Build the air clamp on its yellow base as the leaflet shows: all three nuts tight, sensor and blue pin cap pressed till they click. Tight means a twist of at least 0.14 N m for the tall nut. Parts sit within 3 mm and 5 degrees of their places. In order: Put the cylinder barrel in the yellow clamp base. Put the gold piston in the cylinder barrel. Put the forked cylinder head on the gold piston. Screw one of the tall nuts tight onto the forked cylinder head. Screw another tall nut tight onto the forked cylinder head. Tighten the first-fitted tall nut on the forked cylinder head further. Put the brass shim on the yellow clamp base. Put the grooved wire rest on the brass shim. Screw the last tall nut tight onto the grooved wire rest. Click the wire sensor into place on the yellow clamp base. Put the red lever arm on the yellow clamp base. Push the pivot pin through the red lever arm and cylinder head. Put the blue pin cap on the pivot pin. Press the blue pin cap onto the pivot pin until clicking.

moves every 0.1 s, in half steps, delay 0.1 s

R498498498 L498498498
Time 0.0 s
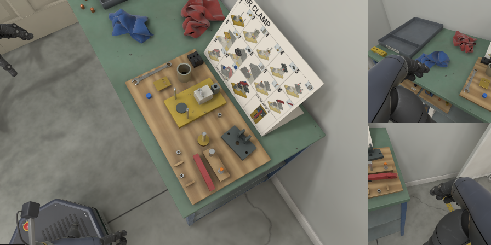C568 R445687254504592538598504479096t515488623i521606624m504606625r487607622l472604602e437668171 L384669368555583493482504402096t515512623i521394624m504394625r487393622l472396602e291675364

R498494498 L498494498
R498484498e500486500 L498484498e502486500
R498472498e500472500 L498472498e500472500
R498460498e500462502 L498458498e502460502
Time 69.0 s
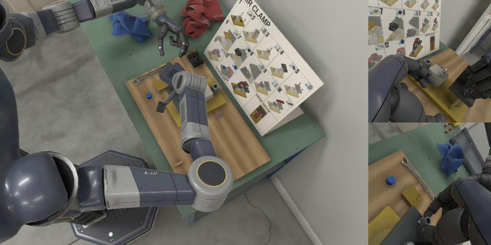C568 R486731374514598515435498576001t516535624i517558625m506545563r490543556l478542551e507658276 L483727406492547412400500509051t515486624i523421625m507420626r490460565l479461559e395693418

R498502498500530500500t502516494
R498502498500532500500e501444526
R498500498500530500500
R498500498500530500500
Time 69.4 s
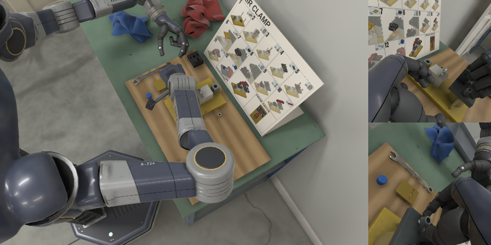C568 R486731374518598511453498588001t515536624i518558625m506545562r490543556l478542551e508646279 L483727406492547412400500509051t515486624i523421625m507420626r490460565l479461559e395693418

R496502497498532500500e492470527
R496502497498534500500e503532496
R496502497500538500500t504514495i501485494
R498500498502540500500t505516494i501484493
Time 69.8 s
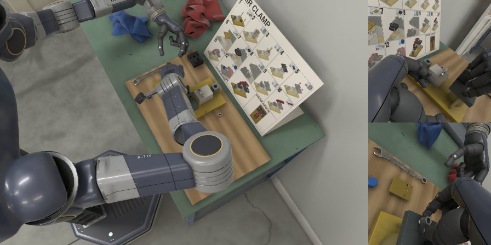C568 R486731374520598506476499597001t514535624i518557625m506545562r490543556l478542551e507641283 L483727407492547412400500509051t515486624i523421625m507420626r490460565l479461559e395694418

R498500500500538500500
R498502500500548500500
R498500502500572500500i502484494e486562530
R500500502500592500500
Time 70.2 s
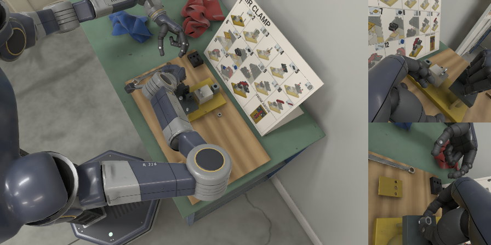C568 R486732374520598499512498599001t516535624i516557625m506545562r490543556l478542551e507655281 L483727406492547412400500509051t515486624i523421625m507420626r490460565l479461559e395693418

R500500502500598500500e468550578
R502500502500600500500
R502500502498600498500e452534591
R502500502498600500500e448514592
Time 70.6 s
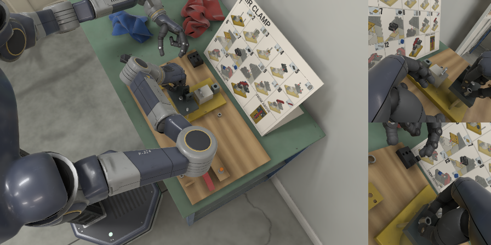C568 R486732375514598486576498565002t516534624i516557625m506545562r490543556l478542551e501666296 L483727406492547412400500509051t515486624i523421625m507420626r490460565l479461559e395694418

R502500502498598500500
R502500500498582500500
R500500498500544500500e474506533
R498500498500514500500
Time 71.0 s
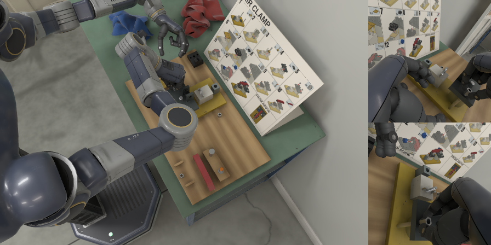C568 R486732375503598479600498506002t515534624i516557625m506545562r490543556l478542551e490670312 L483727406492546412400500509051t515486624i523421625m507420626r490460565l479461559e395693418

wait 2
Rt503511497i502491497
Rt500502500i500498500
Rt500499500i500501500
Rt500497500i499502500
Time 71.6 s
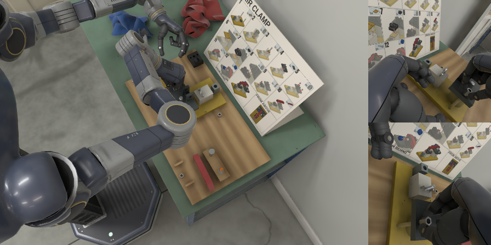C568 R486731375502598479600498503003t515534624i516558626m506545562r490543556l478542551e489670314 L483727406492547412400500509051t515486624i523421625m507420626r490460565l479461559e395693418

Rt500497499i499502499
hold
Rt500499500i500501500
Ri500502500m500500501r500500501l500500501
Ri500502500m500499505r500497503l500499504
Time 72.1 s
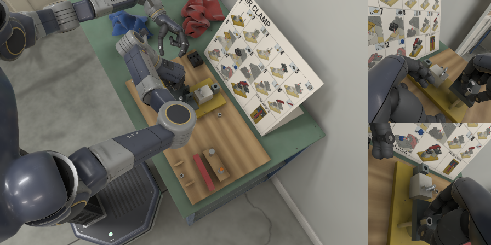C568 R486732375502598479600499503007t515531624i516561625m506545562r490543556l478542551e489670314 L483727406492546412400500509051t515486624i523421625m507420626r490460565l479461559e395693418

Ri499502500m500499504r500498506l501497504
Rm500499507r500499504l500499504
Rt500499500r500500503
Rm500500503r500500502l500500502
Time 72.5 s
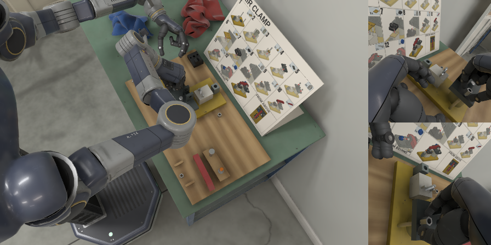C568 R486732375502598479600499503008t515531624i515563625m507543568r490541561l478540555e489670314 L483727406492546412400500509051t515486624i523421625m507420626r490460565l479461559e395693418

R499498496500482500500m500500502r500500502
R499498496500440502500m500500502r500500502l501500502
R499496494498406502500r500500502e553474436
R497496492498398500500m500500502r500500502l500500502
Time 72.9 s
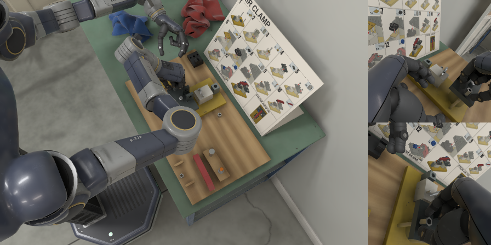C568 R486732375508598480594500533008t515530624i515563625m507543571r490541563l478540557e493669309 L483727407492546412400500509051t515486624i523421625m507420626r490460565l479461559e395693418

R497498492500402500500m500500502r500500502e549468420
R497500494502402502500e543464415
R497500496500402502500l501500501
R497500496500402502500e527452431
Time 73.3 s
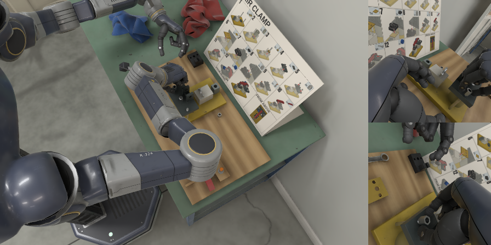C568 R486732374520598490545500589008t515530624i515563625m507543573r490541565l478540559e503662292 L483727406492547412400500509051t515486624i523421625m507420626r490460565l479461559e395693418

R497498494502412502500
R501496496502436500500e512444473
R500498498502456500500l500499500
R500498498502462502500
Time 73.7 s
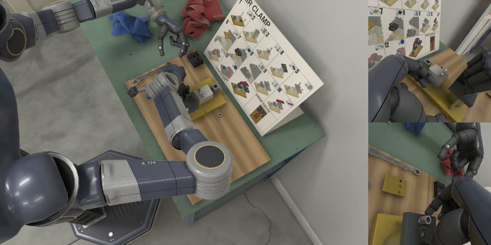C568 R486731374522597502488501599008t515530624i515563625m507543574r490541566l479540559e508650281 L483727406492547412400500509051t515486624i523421625m507420626r490460565l479461559e395694418

R501498496500464502500
R500498498500464500500e496458514
R500498498500466500500e501506496
R501500496500466500500
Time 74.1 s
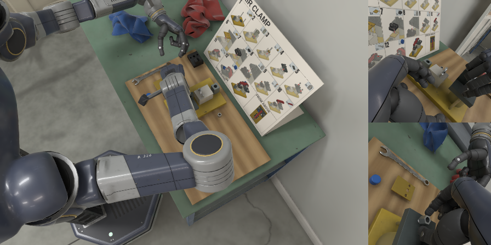C568 R486731374520598508461501592008t515530624i515563625m507543574r490541566l479539559e507640283 L483727406492547412400500509051t515486624i523421625m507420626r490460565l479461559e395694418

R499500496502464502500e505578460
R497498496502462500500e498592466
R499498496500464500500e493580479
R499498496500472500500
